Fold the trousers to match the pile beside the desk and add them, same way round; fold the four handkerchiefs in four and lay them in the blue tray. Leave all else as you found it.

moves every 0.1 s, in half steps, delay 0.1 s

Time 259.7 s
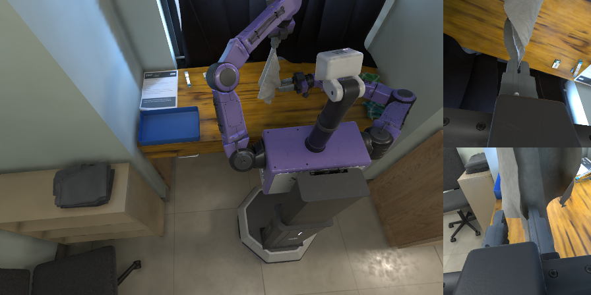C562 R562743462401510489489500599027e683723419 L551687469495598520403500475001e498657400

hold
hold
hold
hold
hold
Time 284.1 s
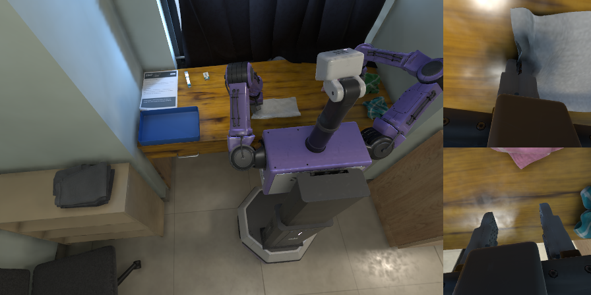C562 R654763477500600500599500517054e679670406 L537795465507600500600493501004e512674417

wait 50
L489500501499498496500
L477492501499496489500
L468486500499494485500
L465480499499494483500
L457476496501494479500
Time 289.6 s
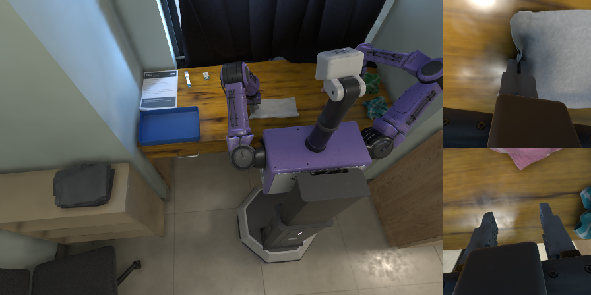C562 R654763477500600500599500517054e679670406 L534794465512599500599488503002e507673416

L449472496502494475500
L442472496501494471500
L446470499501496473500
L469462498501496485500
L499452502500498500500
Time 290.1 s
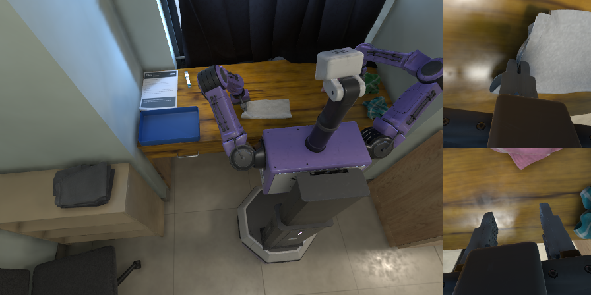C562 R654763477500600500599500517054e679670406 L523788464529596502595471507002e486674410

L524444504499500510500
L535442503499500516500
L543448504497500520500
L553456505498500525500
L561460506498500527500
